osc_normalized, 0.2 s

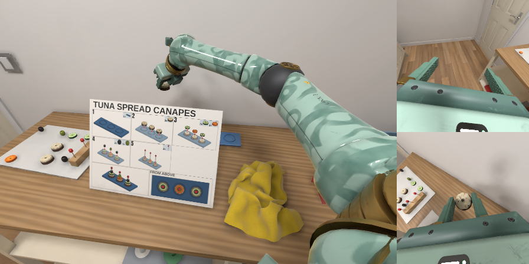R 733 -370 252, 70 0 -72, 1 -100 1, 39. L 281 573 324, 82 39 -43, 37 -92 -12, 110. Base. Head -38 38. Camera 124 -53 538, 62 -49 -61, -62 -78 0

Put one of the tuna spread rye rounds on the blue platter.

[-0.070, -0.122, -0.042, 0.001, 0.001, 0.014, 0.37, 0.000, 0.000, 0.000, 0.000, 0.000, 0.000, -1.00, 0.001, 0.002, 0.000, 0.000, 0.000]
